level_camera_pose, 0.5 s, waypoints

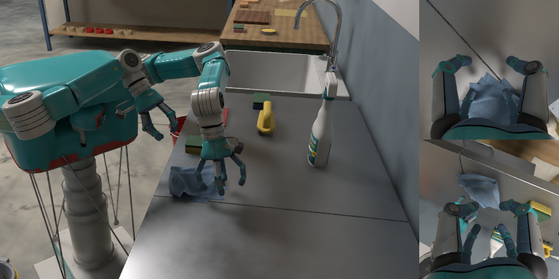R -111 535 963, 52 78 -35, 61 -5 79, 50, tips 0 -32 123, 32 0 123, 0 32 123, -32 0 123. L 45 601 812, 20 94 -27, -11 -25 -96, 80, tips 0 46 123, 46 0 123, 0 -47 123, -47 0 123. Camera 653, 1 50 87, 100 -2 0
R472634491552578465561495579050t500500500i500500500m500500500r500500500 L511650453520594473489475404080t500500500i500500500m500500500r500500500

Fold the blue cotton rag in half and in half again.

R477637469544589488563479574050r499500500 L523651460517598486443498418080r499500500
